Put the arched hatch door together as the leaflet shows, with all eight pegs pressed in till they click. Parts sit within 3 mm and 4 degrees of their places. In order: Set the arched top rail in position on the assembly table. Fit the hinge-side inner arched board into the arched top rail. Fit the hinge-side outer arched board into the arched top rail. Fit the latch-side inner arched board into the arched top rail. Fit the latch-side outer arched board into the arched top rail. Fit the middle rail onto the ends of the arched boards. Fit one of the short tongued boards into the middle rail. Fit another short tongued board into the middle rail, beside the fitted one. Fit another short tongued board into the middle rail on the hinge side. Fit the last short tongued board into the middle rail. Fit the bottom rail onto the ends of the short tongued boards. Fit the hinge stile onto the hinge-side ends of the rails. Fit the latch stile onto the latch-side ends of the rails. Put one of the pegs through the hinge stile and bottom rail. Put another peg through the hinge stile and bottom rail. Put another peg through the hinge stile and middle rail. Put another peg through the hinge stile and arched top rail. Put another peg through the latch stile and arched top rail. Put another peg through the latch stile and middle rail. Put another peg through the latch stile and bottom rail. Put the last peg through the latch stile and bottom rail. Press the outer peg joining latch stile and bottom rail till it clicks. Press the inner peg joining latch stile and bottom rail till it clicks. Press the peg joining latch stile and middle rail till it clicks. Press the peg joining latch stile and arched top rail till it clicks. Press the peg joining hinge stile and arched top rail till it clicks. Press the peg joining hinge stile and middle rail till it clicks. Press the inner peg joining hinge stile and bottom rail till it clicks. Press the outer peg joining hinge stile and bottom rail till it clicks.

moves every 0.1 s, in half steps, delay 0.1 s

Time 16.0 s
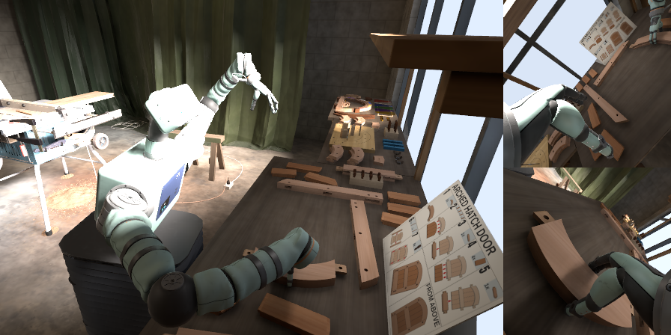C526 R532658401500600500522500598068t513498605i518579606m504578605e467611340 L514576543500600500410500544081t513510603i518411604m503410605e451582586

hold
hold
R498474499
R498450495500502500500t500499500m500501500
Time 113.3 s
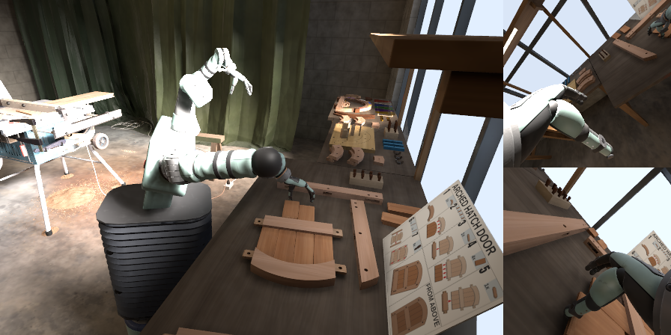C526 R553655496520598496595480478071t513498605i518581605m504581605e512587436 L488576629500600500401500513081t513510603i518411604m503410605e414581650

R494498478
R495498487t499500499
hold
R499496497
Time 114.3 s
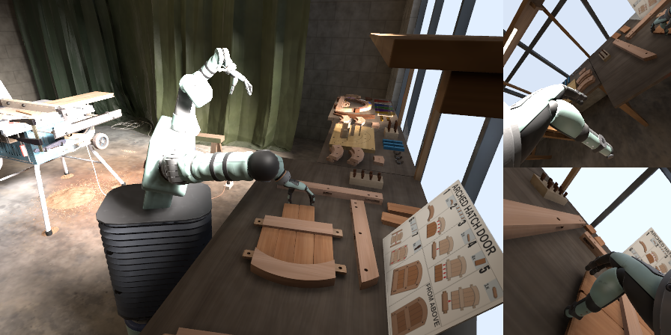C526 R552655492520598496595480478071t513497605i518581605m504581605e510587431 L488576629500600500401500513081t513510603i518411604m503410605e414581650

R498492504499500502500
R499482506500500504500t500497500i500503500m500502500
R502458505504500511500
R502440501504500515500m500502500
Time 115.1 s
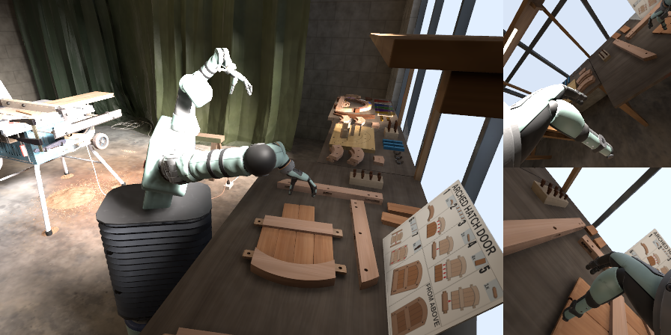C526 R553646493510599498597490478077t513494605i518584605m504583605e507582429 L488576629500600500401500513081t513510603i518411604m503410605e414581650

hold
R496496498
B501500500
B507496500
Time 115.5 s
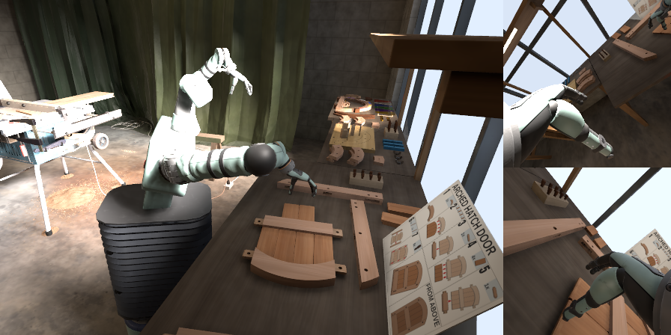C526 R553645493510599498597490478077t513495605i518584605m504583605e507582429 L488576629500600500401500513081t513510603i518411604m503410605e414581650

B518489500
B531482501
B542477501
B548473500
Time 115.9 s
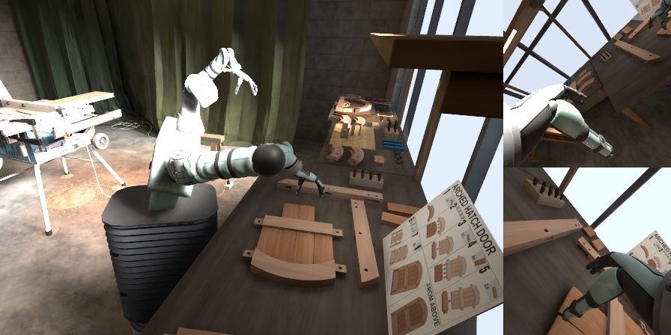C526 R563645490510599498597489478077t513495605i518584605m504583605e515582426 L498575626500600500401500513081t513510603i518411604m503410605e423581647

B550472500
B548474501
B542477501
B532482500
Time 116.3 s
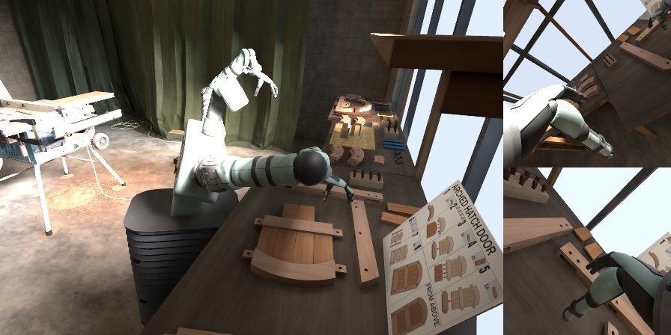C526 R587646481510600499597490478077t513495605i518584605m504583605e539582418 L523576617499600500401499513081t513510603i518411604m503410605e445581639

B520488500
hold
hold
hold
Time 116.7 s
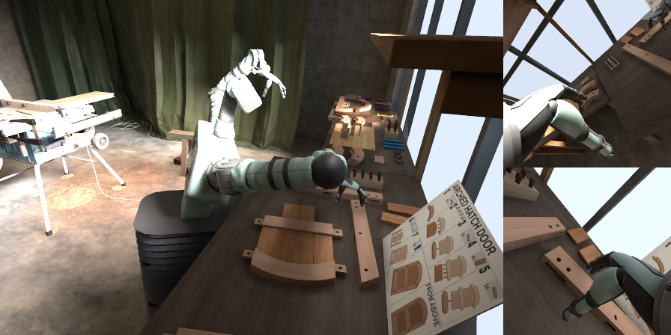C526 R595646478510600499597490479077t513495605i518584605m504583605e549581414 L530576613499600500401499513081t513510603i518411604m503410605e455581634

hold
hold
hold
hold
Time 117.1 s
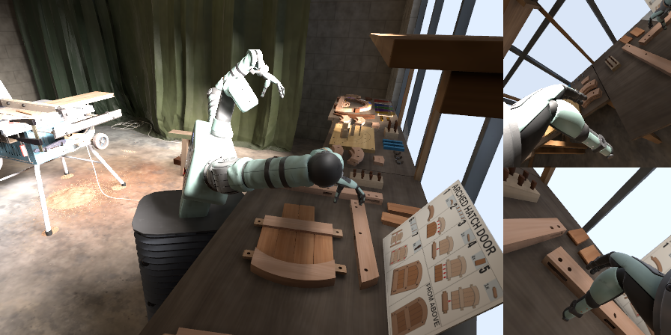C526 R594646479510599498597490478077t513495605i518584605m504583605e549582415 L529576614500600500401500513081t513510603i518411604m503410605e455581635

hold
hold
hold
R513494501497490501500
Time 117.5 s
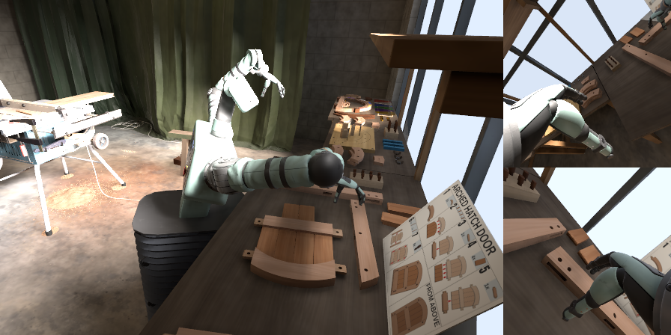C526 R594645479510599498597490478077t513495605i518584605m504583605e549582415 L529576614500600500401500513081t513510603i518411604m503410605e455581635

R529490504493478501500
R549488508488462503500
R565486511485448504500
R573490512482442501500
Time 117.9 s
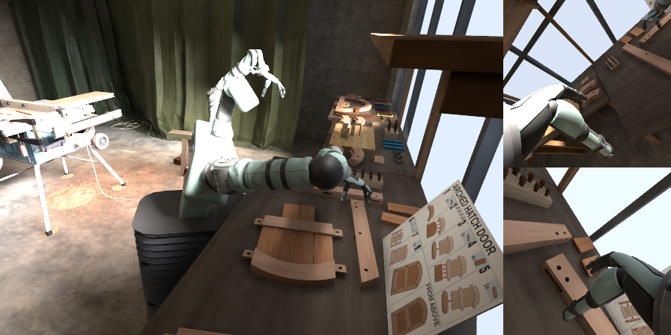C526 R602644480508599493600492501077t513495605i518584605m504583605e549583414 L529576614500600500401500513081t513510603i518411604m503410605e455581635

R575494513481440498500
R575496513482440496500
R573496512483442495500
R573496512483442493500
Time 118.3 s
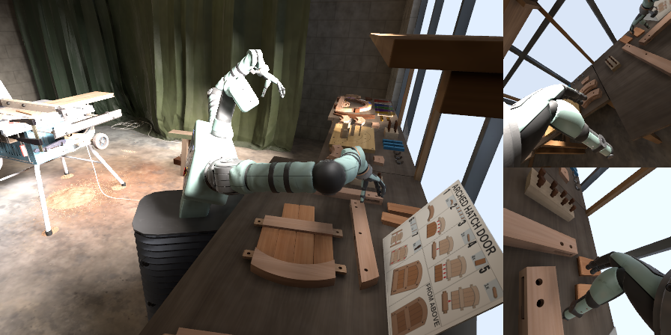C526 R619643483514598484589495545077t513495605i518584605m504583605e552588417 L529576614500600500401500513081t513510603i518411604m503410605e455581635

R573498512484440491500
R571502511483440488500
R571504511487442485500
R567512512489446486500
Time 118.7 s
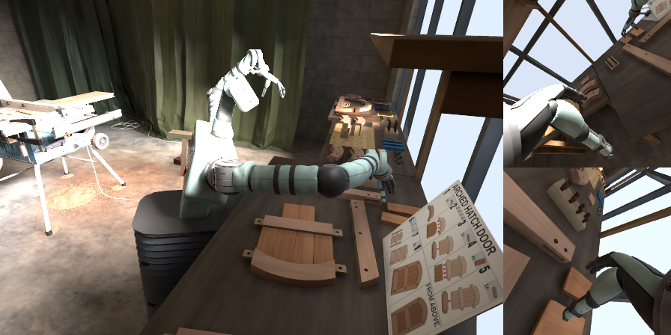C526 R636643486528594480560499580077t513495605i518584605m504583605e556595424 L529576614500600500401500513081t513510603i518411604m503410605e455581635

R557522510490454487500
R535520504494470489500
R515512500499486493500
hold
